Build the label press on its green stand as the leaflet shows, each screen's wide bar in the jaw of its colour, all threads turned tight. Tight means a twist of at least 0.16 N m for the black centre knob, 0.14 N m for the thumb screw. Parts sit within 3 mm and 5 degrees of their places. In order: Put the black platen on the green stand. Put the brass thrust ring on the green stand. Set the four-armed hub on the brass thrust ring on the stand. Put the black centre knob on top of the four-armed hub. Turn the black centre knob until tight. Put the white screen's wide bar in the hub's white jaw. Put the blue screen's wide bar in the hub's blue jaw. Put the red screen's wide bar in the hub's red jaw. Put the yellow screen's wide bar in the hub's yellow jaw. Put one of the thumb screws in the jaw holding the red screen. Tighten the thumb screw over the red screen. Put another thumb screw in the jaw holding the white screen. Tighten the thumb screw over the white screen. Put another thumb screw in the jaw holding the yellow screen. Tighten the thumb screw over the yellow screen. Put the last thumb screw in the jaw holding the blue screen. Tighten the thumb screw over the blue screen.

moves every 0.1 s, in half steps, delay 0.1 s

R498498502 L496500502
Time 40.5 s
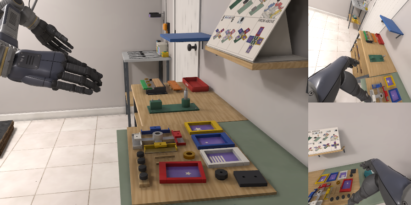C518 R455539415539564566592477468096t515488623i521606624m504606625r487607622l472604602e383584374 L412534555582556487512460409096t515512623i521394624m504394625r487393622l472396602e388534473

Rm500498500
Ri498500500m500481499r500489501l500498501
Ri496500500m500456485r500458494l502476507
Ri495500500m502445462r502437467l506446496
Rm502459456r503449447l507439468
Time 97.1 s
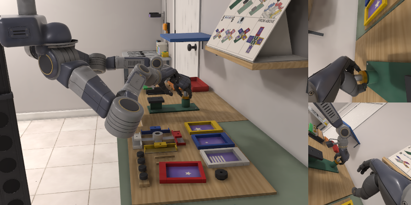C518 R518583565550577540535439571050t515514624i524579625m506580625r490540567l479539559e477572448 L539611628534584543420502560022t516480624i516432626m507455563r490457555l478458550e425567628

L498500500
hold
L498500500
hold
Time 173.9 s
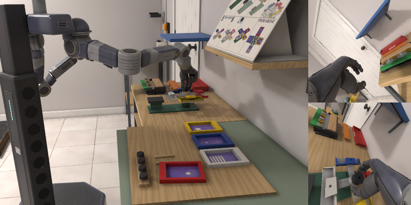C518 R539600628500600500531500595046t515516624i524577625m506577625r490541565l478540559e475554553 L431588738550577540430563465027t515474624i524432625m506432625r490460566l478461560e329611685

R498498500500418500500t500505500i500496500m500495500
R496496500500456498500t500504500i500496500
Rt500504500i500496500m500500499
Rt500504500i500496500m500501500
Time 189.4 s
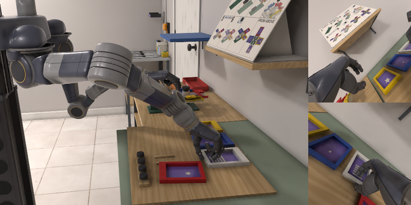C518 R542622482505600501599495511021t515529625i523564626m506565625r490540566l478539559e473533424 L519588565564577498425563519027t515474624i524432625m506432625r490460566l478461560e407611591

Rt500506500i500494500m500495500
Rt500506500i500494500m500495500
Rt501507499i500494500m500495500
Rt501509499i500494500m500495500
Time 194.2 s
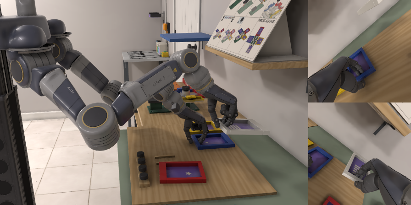C518 R550587469505600501599495514007t515534625i524556626m507557626r489543556l478541551e464568421 L537622516505600500401505489018t514470625i524437625m506437625r490460566l478461560e453589568

Lt501495500i500505500m500505500
Lt501494500i500505500m500505500
Lt501493500i500505500m500505500
Lt501493500i500506500m500505500
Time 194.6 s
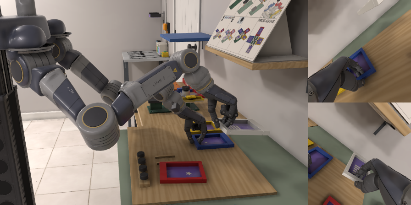C518 R550587469505600501599495514007t515534625i524556626m507557626r489543556l478541551e464568421 L537622516505600500401505489010t514467625i524443626m506443626r490460566l478461560e453589568

Lt501495498i499502499m500502499
R497492506 L498504504t501490496i498504498m500503497r500500498l501500498
R496486515 L497500504t502485494i498506497m499505496r500500497
R495476527500498500500 L498486504t502484495m499506497l501500497
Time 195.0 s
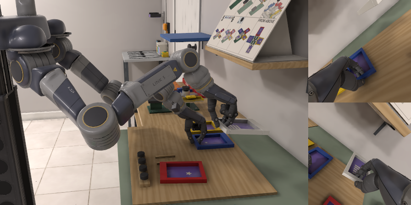C518 R550586470505600501599495514007t515534625i524556626m507557626r489543556l478541551e465567421 L537622516505600500401505489008t515466624i524443626m507443625r490459564l479461559e453589568

R493470539 L498472504502500498500r500500497
R490476552500496500500 L497454506r500500497l501500497
R487488560 L495446513500502500500i499507497m500507497e515484510
R487504560502496500500 L496444533500504500500i498508497m500508496r500500497l500500498e511488525
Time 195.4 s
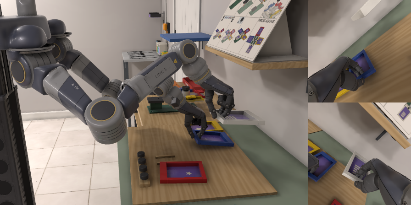C518 R548582480504600501599496516007t515534625i524556626m507557626r489543556l478541551e469565425 L537614517505600501401506489007t515465624i524442626m506442626r490460561l479461555e455587569

R490516552 L495452555500506500500t501487496l500500498e501498538
R492520537 L491462578500510500500
R495516523 L489470594500512500500i499508497r500499497l500499498
R495508511 L489476604500514500500
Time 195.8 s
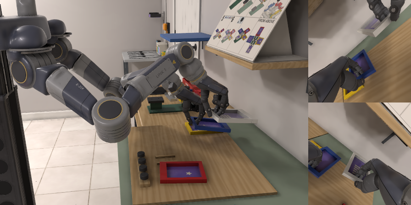C518 R547586488504600502598496517007t515534625i524556626m507557626r489543556l478541551e471567429 L536606533506600501400506496007t514465624i524443626m507442626r490460559l479460553e453589579

R497500504500498498500 L489478606500514500500
L489478606500514500500r500499499l500499499
L489476606500514500500e475504557
L489476604500514500500e477500555
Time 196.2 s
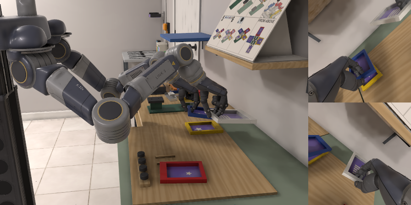C518 R547586489505600502598495518007t515534625i524556626m507557626r489543556l478541551e471567429 L534601556505600500400505507007t514465624i524443625m507442626r490458557l478459552e446592592

L489476604500512500500t502487496r500499499l500499499e478498549
L488478602500512500500e479494545
L488478602500514500500
L488478602500514500500
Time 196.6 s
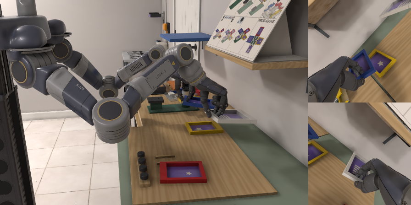C518 R547586489505600502598495518007t515534625i524556626m507557626r489543556l478541551e471567429 L532597578505600499402505516007t515465624i524443625m507442626r490458556l478458551e442591602

L489478604500512500500
L491478606500512500500
L489478604500514500500
L489476604500514498500
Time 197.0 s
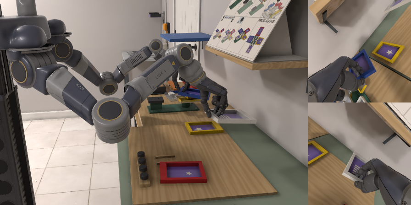C518 R547586489505600502598495518007t515534625i524556626m507557626r489543556l478541551e470567429 L529592601505600499404505526007t515465624i524443625m507442626r490458556l478458551e439587610

L489476604500514498500
L490478598500512500500
L490480586500510500500
L491486561502508500500
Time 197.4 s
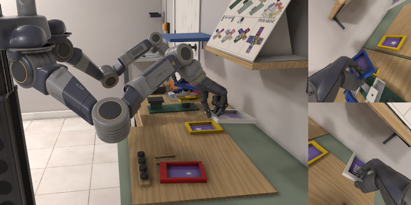C518 R547586489505600502598495518007t515534625i524556626m507557626r489543556l478541551e470567429 L528588622505600498407506535007t515465624i524443625m507442626r490458556l478458551e439579618

L493490539
L496494519500502500500
Rt504515495m499491495
hold
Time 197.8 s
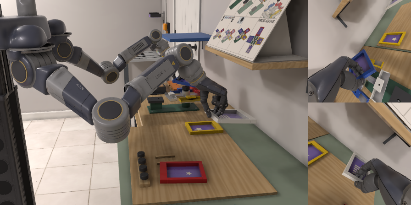C518 R547586489505600502598495518007t515534625i524556626m507557626r489543556l478541551e471567429 L527587628505600498407505537007t515465624i524443625m507442625r490458556l478458551e439576620

hold
hold
hold
L498498496
hold
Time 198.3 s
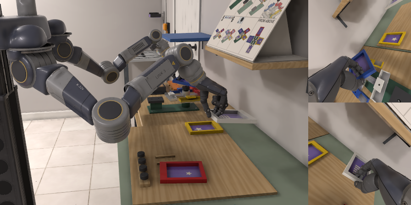C518 R547586489505600502598495518007t516534625i524556626m507556625r489543556l478541551e471567429 L527587628505600498407505537007t515465624i524443625m507442625r490458556l478458551e439576619

hold
hold
B499502500
B495510500
L498496500 B490522500
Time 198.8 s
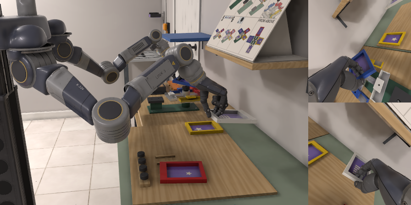C518 R547586489505600502598495518007t516534625i524556626m507556625r489543556l478541551e470567430 L527587628505600498407505537007t515465624i524443625m507442625r490458556l478458551e438577621

B484534500
B479544501
B475551502
B474555501
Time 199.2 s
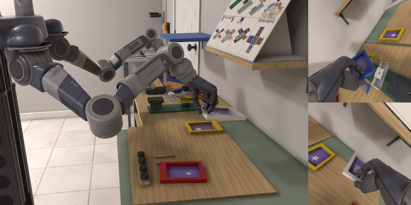C518 R537586504505600502598495518007t516534625i524556626m507556625r489543556l478541551e459567447 L517587643505600498407505537007t515465624i524443625m507442625r490458556l478458551e427576638

Lt502488496m499509495r499499500 B474555501
B476552500
B478545501
B482537501
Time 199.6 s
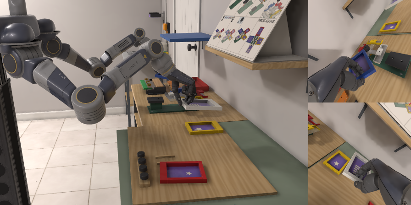C518 R523586527505600501598495518007t516534625i524556626m507556625r489543556l478541551e445567468 L502587665505600498407505537007t515465624i524443625m507443625r490457556l478458551e413576658

B488526501
Rt502515496m499493497 B494513500
hold
hold
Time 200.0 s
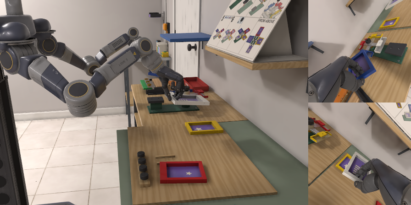C518 R517585536505600501598495519007t515534625i524556626m507557625r489543556l478541551e441567475 L496587675505600498407506537007t515465624i524443625m507443625r490457556l478458551e409576665

hold
hold
L493500505500500498500
hold
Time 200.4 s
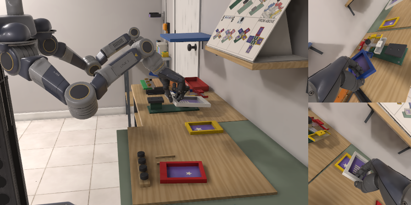C518 R517586535505600502598495519007t515534625i524556626m507557625r489543556l478541551e441567474 L497587673505600498407505537007t515465624i524443625m507443625r490457556l478458551e409577665

hold
hold
hold
R496498500
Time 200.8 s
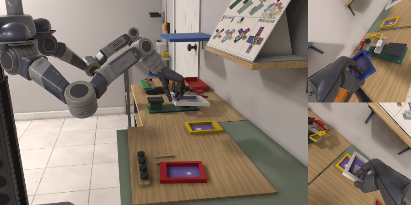C518 R517586535505600502598495519007t515534625i524556626m507557625r489543556l478541551e441567475 L496587674505600498407506537007t515465624i524443625m507443625r490457556l478458551e409577665

R491498511
R487500524
R475502545
R466504567
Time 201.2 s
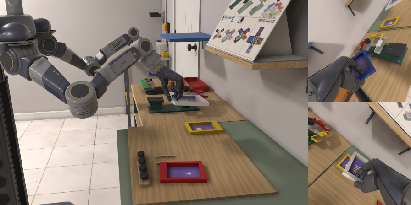C518 R515586539505600502598495519007t515534625i524556626m507557625r489543556l478541551e442568477 L496587674505600498407506537007t515465624i524443625m507443625r490457556l478458551e409577665

R460504581e521500542
R455502592e526492547
R453500594
R453498594
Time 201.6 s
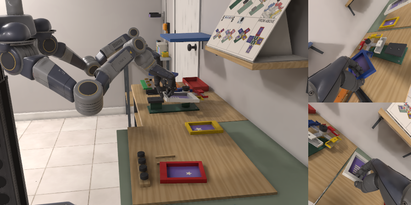C518 R507587557505600502598495519007t515534625i524556626m507557626r489543556l478541551e447567487 L496587674505600498407506537007t515465624i524443625m507443625r490457556l478458551e409577665

R453498592
R453498592e521488570
R455498592e519484572
R455498592e515484577
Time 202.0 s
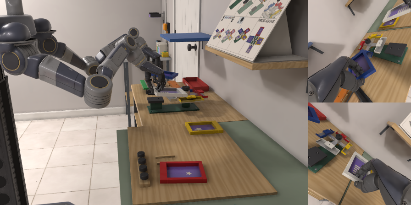C518 R497587578505600501598495519007t515534625i524556626m507557626r489543556l478541551e451565502 L496587674505600498407506537007t515465624i524443625m507443625r490457556l478458551e409577665

R455504592502500500500
R456512588
R456526584
R459538580e490504570
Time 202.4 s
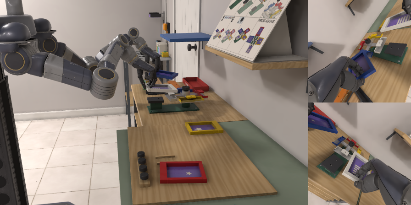C518 R487589598505600502598495518007t515534625i524556626m507557626r489543556l478541551e452565519 L496587674505600498407506537007t515465624i524443625m507443625r490457556l478458551e409577665

R464546569e487508560 Lt501488496m499508496
R471548556e486512550
R479538539
R487520524
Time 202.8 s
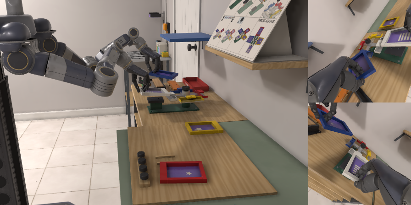C518 R480600613505600502598495518007t515534625i524556626m507557626r489543556l478541551e449567530 L496587674505600498407506537007t515465624i524443625m506443625r490457556l478458551e409577665

R493508509
R496502500
hold
hold
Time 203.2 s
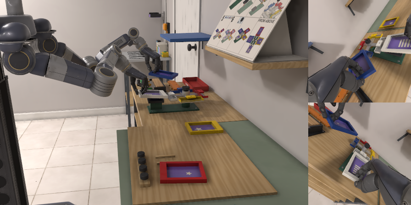C518 R479602615505600502598495518007t515534625i524556626m507557626r489543556l478541551e449567531 L496587674505600498407506537007t515465624i524443625m506443625r490457556l478458551e409577665

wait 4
R500496496
hold
hold
hold
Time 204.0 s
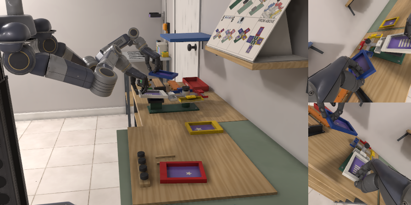C518 R480601615505600502598495518007t515534625i524556626m507557626r489543556l478541551e449567531 L496587674505600498407506537007t515465624i524443625m506443625r490457556l478458551e409577665

R500502500
R504504502
R510506501
R514506502
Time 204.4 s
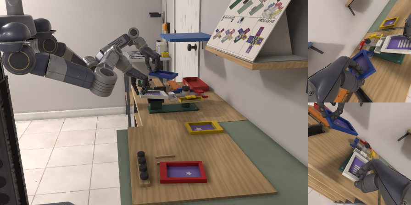C518 R481602615505600502598495518007t515534625i524556626m507557626r489543556l478541551e448567531 L496587674505600498407506537007t515465624i524443625m506443625r490457556l478458551e409577665

R510508501500500500500
R506510499
R500514498
R498516498
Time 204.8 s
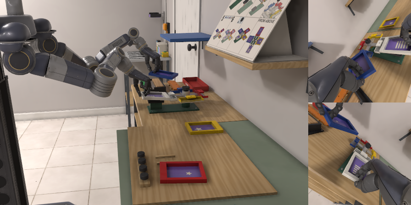C518 R483605616504600502598495519007t515534625i524556626m507557626r489543556l478541551e448568532 L496587674505600498407506537007t515465624i524443625m506443625r490457556l478458551e409577665

R498514498
R498508498 Lt500488497i498508497m500508497
hold
R498500496
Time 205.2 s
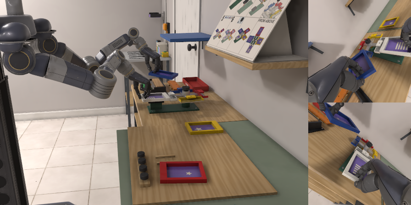C518 R483607616505600502598495519007t515534625i524555626m506556625r489543556l478541551e448569531 L496587674505600498407506537008t514466624i524443625m507443626r490457556l478458551e409577665

hold
hold
hold
R502498500
R506498499
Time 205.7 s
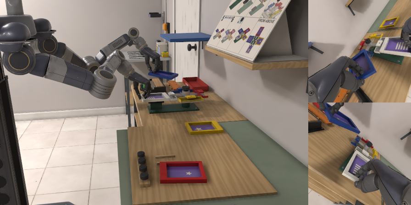C518 R483608616505600502598495518007t515534625i524555626m506556625r489543556l478541551e447569531 L496587674505600498407506537007t514466625i524444625m507443626r490457556l478458551e409577665

R508498501
R508498501
R508498501
R510498499
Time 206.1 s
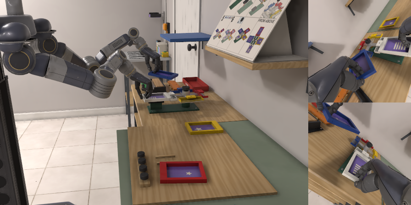C518 R485608616504600502598495518007t515533625i524555626m506556625r489543556l478541551e447569532 L496587674505600498407506537007t514466625i524444625m507443626r490457556l478458551e409577665

R510498499
R510498501
R508496501 Lt502487496m499509495
R508496501
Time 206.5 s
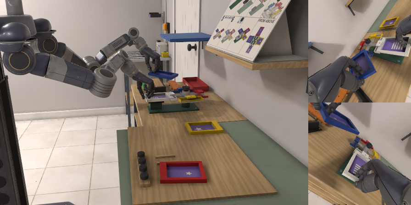C518 R488608617504600502598495519007t515533625i524555626m506556625r489543556l478541551e448568533 L496587674505600498407506537007t514466625i524444625m507443626r490457556l478458551e409577665

R508498499500498500500
R508498499
hold
hold
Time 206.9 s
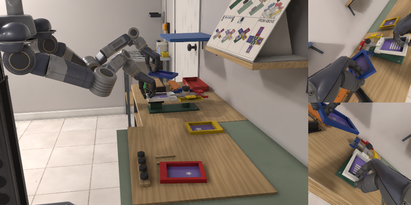C518 R489608617504600502598496519007t515533625i524555626m506556625r489543556l478541551e448568533 L496587674505600498407506537007t514466625i524444625m507443625r490457556l478458551e409577665

hold
R501498492500498500500e505494493
R502498484500492500500
R507498471500486498500
R510498463500478500500
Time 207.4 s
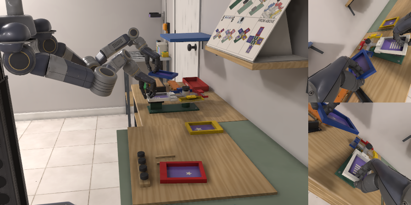C518 R490607615504600502597495523007t515533625i524555626m506556625r489543556l478541551e449568529 L496587674505600498407506537007t514466625i524444625m507443625r490457556l478458551e409577665

R515498454500474500500
R520498451502470500500
R524498451500470500500
R526498450500470500500e501502441
